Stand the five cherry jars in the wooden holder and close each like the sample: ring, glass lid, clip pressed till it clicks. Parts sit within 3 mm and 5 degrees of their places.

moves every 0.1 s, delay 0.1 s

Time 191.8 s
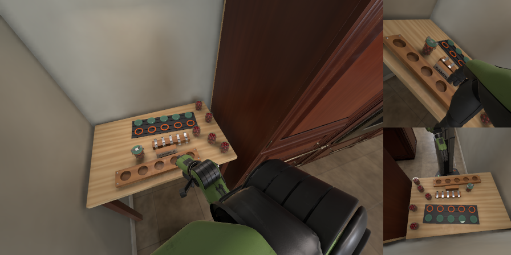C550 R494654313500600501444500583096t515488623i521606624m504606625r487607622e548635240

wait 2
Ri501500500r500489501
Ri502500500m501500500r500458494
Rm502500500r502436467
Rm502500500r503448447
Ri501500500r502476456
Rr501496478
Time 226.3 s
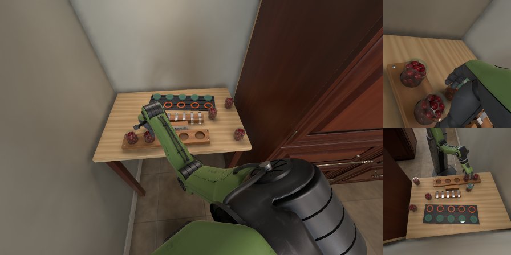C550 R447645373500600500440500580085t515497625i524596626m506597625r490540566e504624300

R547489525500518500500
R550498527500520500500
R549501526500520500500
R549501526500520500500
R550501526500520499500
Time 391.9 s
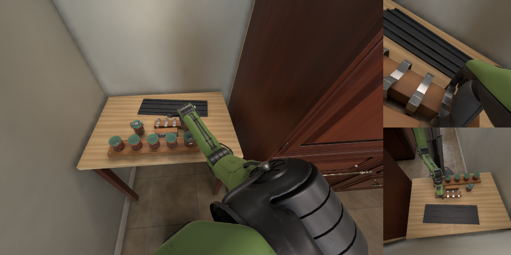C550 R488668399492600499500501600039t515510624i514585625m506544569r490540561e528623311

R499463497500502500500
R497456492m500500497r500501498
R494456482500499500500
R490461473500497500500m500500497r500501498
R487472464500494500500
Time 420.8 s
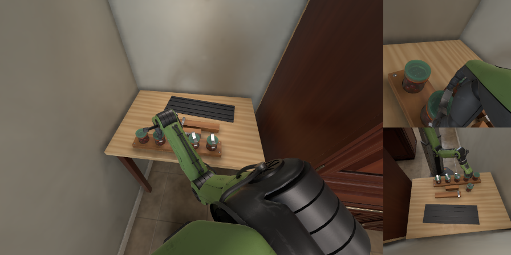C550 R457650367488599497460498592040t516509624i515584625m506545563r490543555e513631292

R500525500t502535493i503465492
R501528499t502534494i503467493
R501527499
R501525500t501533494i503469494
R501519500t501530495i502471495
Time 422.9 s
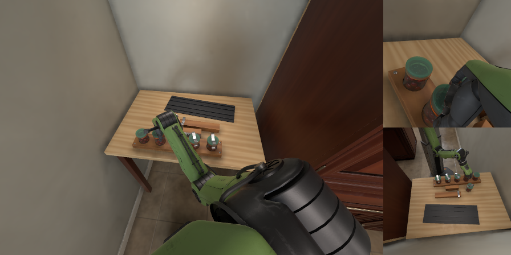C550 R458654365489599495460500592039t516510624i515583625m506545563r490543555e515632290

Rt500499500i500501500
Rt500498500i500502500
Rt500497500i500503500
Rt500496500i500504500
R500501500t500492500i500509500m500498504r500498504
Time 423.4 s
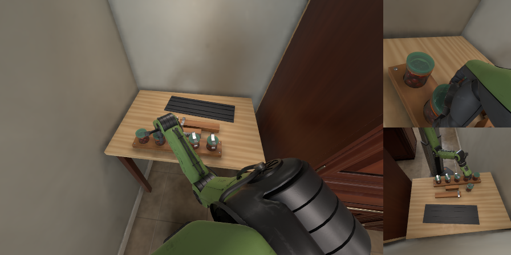C550 R458655365489599495460500592045t516506624i515587625m506545563r490543555e515632290

Rt500494500m500499505r500497506
Rt500497500i500503500m500499510r500497507
Rm500500509r500499506
R500498500m500501508r500500505
R500487500m499501507
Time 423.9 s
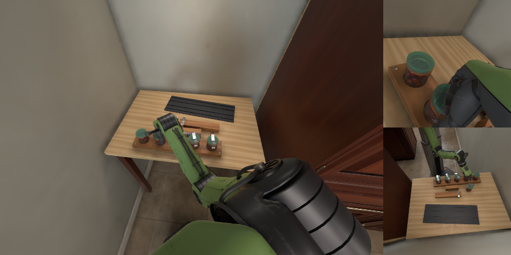C550 R458655365489599495460500592052t516501624i515593625m506543575r490540564e515632290

R500473501500501500500
R503461505500503501500m500500499
R508457510500507501500m500500496
R516469519499512501500
R524484527499516502500t500504500i500496500
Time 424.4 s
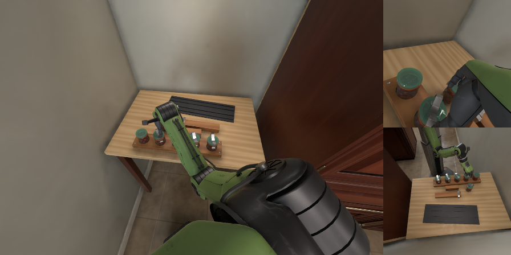C550 R462639370487599496469500595053t516501625i515593625m506544575r490540566e514628298

R529497532499518502500t500508501i500491501m500499499r500500499
R530502534500519502500t499503500i499497500r499500500
R531506536500519502500t500509500i500491500m500500499r500500499
R532507536500518502500t500498499i500503499m501500500r500500501
R533509538501518502500i500503500
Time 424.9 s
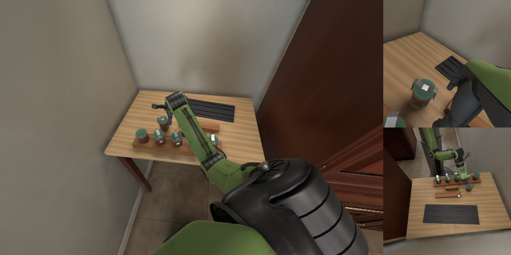C550 R477639387482598500502500600040t515509625i515584626m506544574r490540565e524624308

R534514537501517502500m500500501
R529526531501513502500t499498500
R521535522501508502500
R511535511
R505527503500500500500
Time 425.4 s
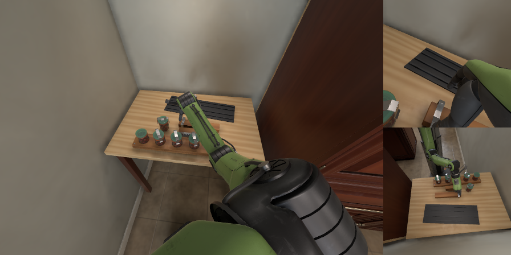C550 R488653401479598504521500598047t515504624i515589626m506544575r490540566e531622312

R501515500
hold
R500500500
hold
R500501499
R500507500
R501513500500500501500
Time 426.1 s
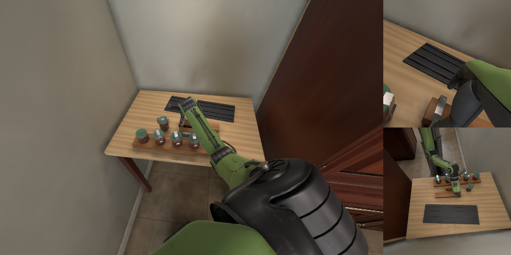C550 R489657401479598504520500598047t515504624i515589626m506544575r490540566e531623311

R501517500
R500516499501500501500
R500513499
R500508499t500504500i500497500
R500505500500500500500t500510500i500490500
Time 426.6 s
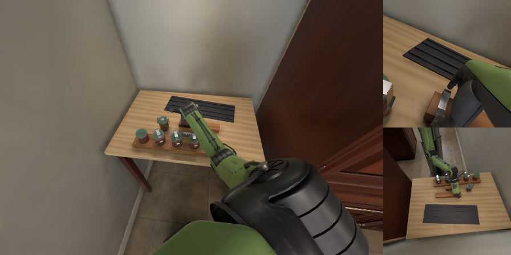C550 R489664401478597504520500598047t515504624i515589626m506544575r490540566e531624310

Rt501509500i501493500m500500499r500500499
Rt501520499i501482499m500500497r500500497
Rt502532495i503470495
Rt502534494i503467494m500500497r500500497
Rt502536492i503465492m500500497r500500497
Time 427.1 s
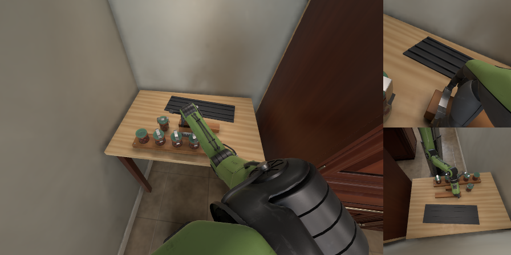C550 R489665401478597504520500598039t515510625i515585626m506544572r490540564e531624310

Rm500500497
Rt503535492m500500497r500500497
R500498500m500500497r500500497
R500487500500501500500
R500473500500502500500m500500497r500501497
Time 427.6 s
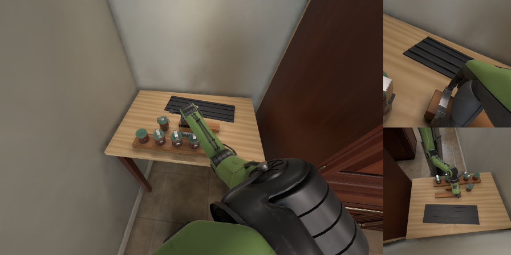C550 R489665401478597504520500598039t515510624i514585625m506544567r490541559e531624310

R499458500500503500500
R497450498t502535493m500500497
R490448494500500500500m500501498r500501499
R481453489500496500500
R469465482500490500500
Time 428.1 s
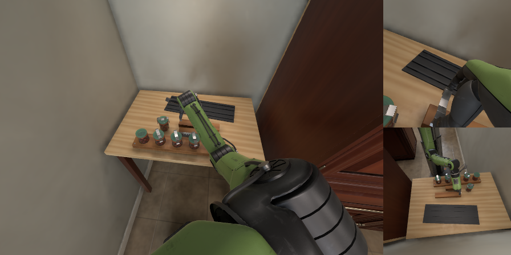C550 R486642399478597505522500597039t515510624i514584625m506544564r490542557e529620314

R460478477500486500500
R454489474500483500500t501536492m500501499r500501499
R452495472500482500500
R452499472499481500500
R452500472499481500500
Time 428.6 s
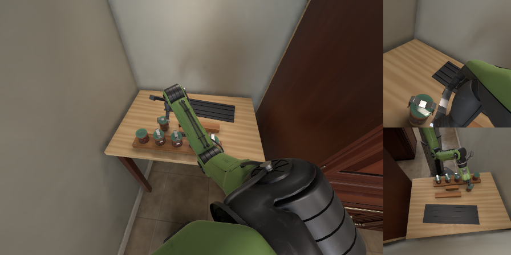C550 R466634387477597499495500600040t515510624i514585625m506546562r490543555e515622309

R451500472500481500500
R451500471500481501500
R452505472500482501500
R456511473500484500500
R469516481500488500500
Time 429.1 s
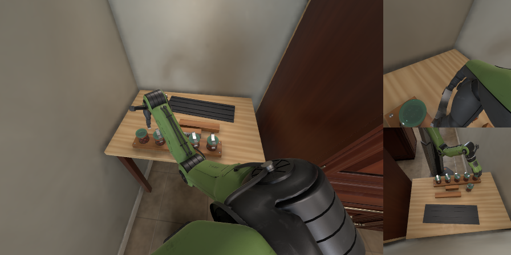C550 R441635373479597492463500593040t514510624i514585625m506546562r490543555e499621301

R482518489500494500500
R493513495
R498505498
R500500500500500500500
hold
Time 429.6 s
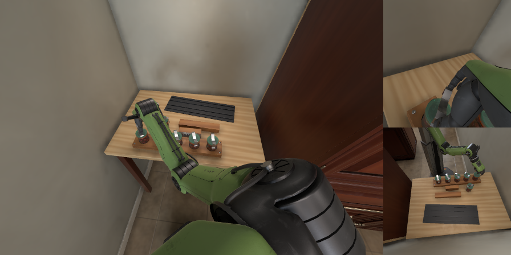C550 R435641369480597490455500589040t514510624i514585625m506546562r490543555e497622298

hold
R500502499
R501505499
R501508499
R500510500
R500512500
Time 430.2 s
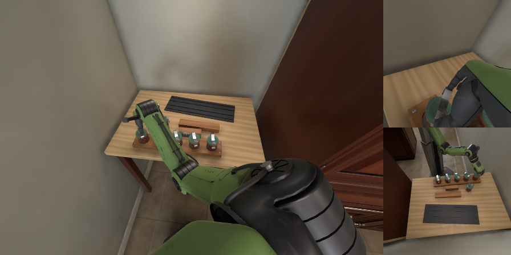C550 R435643368480597490455500589040t514510624i514585625m506546562r490543555e498623297

R500512500
R500511500
R500510500
R500510500500501500500t501535493i505465493
R500510500
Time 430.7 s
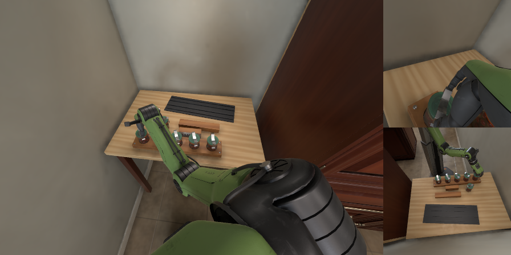C550 R435649368480597490455500590040t514510624i514585625m506546562r490543555e499624296

R501512499
R500517499
R500521499
R500526499499500499500t504536493
R501529499
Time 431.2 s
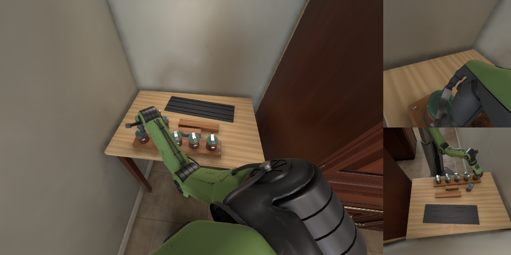C550 R434651370478597492456498590040t514510624i517584625m506546562r490543555e499624297

R501529499
R501526499
R500519500
R501519499
R500518499t503534493i501468493
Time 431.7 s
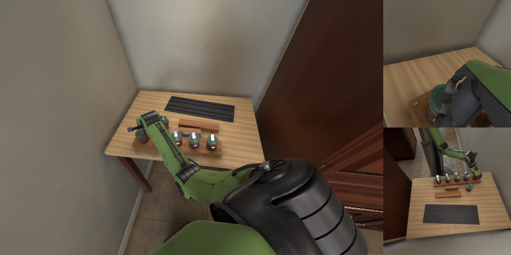C550 R434656370479597492456498590039t515511624i517583625m506546562r490543555e499625296

R500513499
R501507499
R501500500
R501494500
R501490500
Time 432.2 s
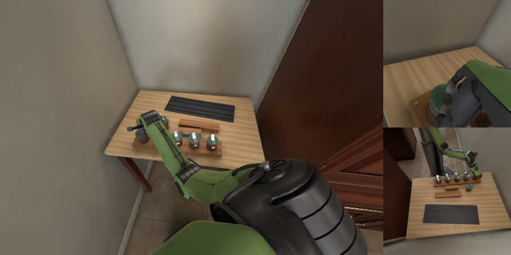C550 R435655368480597490456500590039t514511624i516584625m506546562r490543555e500625295

R500488500t503532493i502469494
R500491499t503532494i502470495
Rt503531494i502471495
hold
Ri503470494
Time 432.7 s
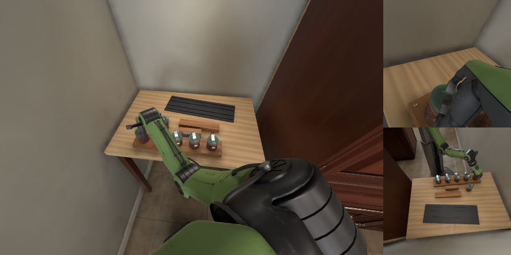C550 R435652368479597490456500590039t514511624i515584625m506546562r490543555e500624295

hold
R500504499
R500509499t502524497i501476497
R500508499t501508500i500492500
Rt500499500i500501500
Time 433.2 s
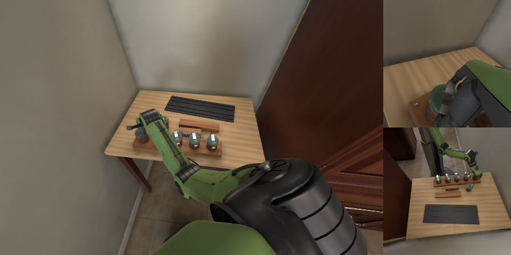C550 R435655368480597490456500590039t514511624i516584625m506546562r490543555e500625295

Rt500498500i500502500
Rt500497500i500503500
R500500500t500496500i500504500
Rt501491500i500508500m500499505r500498504
Rt501494500i500506500m500499506r500497506
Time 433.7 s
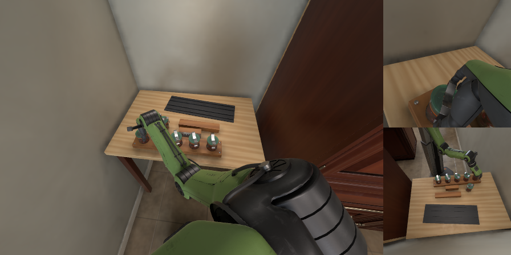C550 R435655368480597490456500590048t514504625i516590626m506545563r490543556e500625295

Ri499502500m500500506r500498508
Rm500500506
R500498500m500499505r500500504
R500488500m500499504r500500503
R500476500m500499503
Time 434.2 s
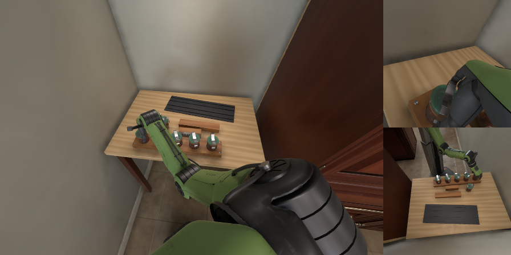C550 R435653368480597490456500590052t515501625i515593625m506544573r490540565e500624295

R500464500
R501458499500499500500t500501500
R505455494
R511457488501500501500
R517460483502500502500
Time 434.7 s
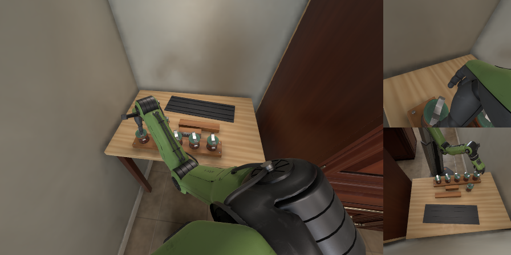C550 R437632366479597491456499590051t515502625i515593626m506543574r490541566e497622298

R521463480502501502500
R522465477502501502500
R523467475502500502500
R524470473502500502500
R524473472502500502500
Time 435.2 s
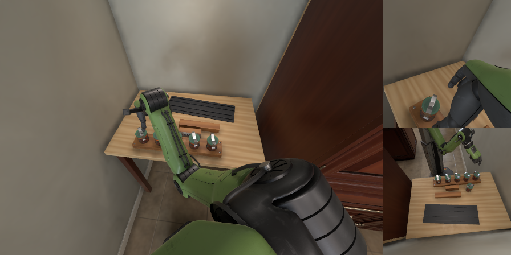C550 R449614354475597496457492590051t515502625i515593626m506543574r490541566e499624295

R520480477
R515486483501500501500
R508494491
hold
hold
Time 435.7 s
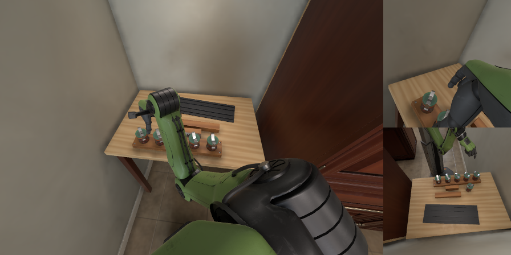C550 R455608347473596498457490590051t515502625i515593626m506543574r490541566e500626293

hold
hold
hold
hold
hold
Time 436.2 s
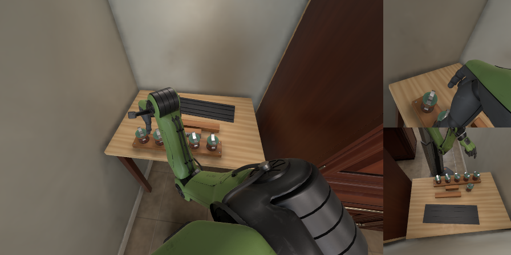C550 R455608347473596498457490590051t515502625i515593626m506543574r490541566e500626293

hold
hold
hold
hold
hold
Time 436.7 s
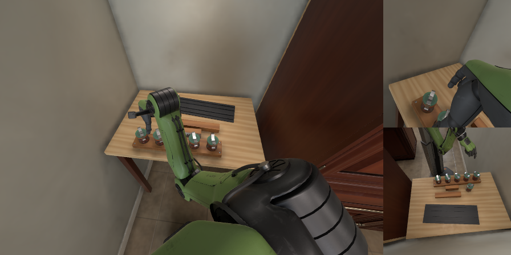C550 R455608347473596498457490590051t515502625i515593626m506543574r490541566e500626293

done
